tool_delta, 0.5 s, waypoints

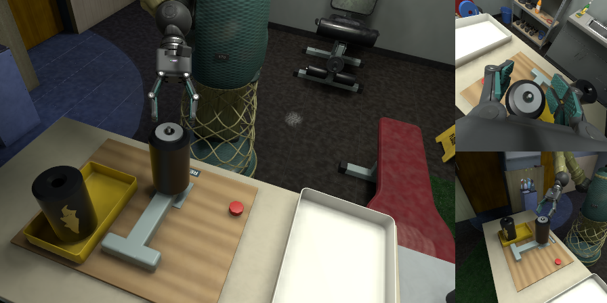R -81 464 569, 8 61 -79, -99 -5 -14, 72. Camera 778, 7 71 70, 100 -9 0

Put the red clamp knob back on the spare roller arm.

R508439531505473469494
